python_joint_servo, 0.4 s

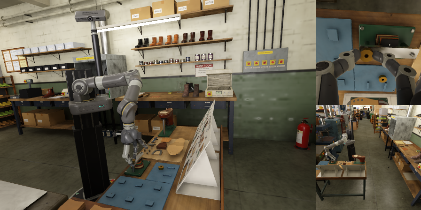R joints -58 81 -70 95 59 82 171, 621 135 892, 0 0 -100, -66 75 0, 22, tips 0 -27 175, 30 120 161, 0 18 177, -30 123 159. Torso joints 875. Base. Camera 1471 -145 1367, -86 46 -21, 49 87 -7
arm.servo_j([-1.018, 1.421, -1.215, 1.660, 1.033, 1.433, 2.983])
arm.gripper.move(0.022)
arm.move_thumb(0.000, -0.027, 0.175)
arm.move_index(0.030, 0.120, 0.161)
arm.move_middle(0.000, 0.018, 0.177)
arm.move_ring(-0.030, 0.123, 0.159)
torso.move(0.875)
base.move(0.000, 0.000, 0.000)

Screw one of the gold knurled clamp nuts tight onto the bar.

arm.servo_j([-1.069, 1.613, -1.394, 1.657, 1.117, 1.680, 3.001])
arm.gripper.move(0.007)
arm.move_thumb(0.000, -0.013, 0.170)
arm.move_middle(0.000, -0.003, 0.169)
torso.move(0.876)
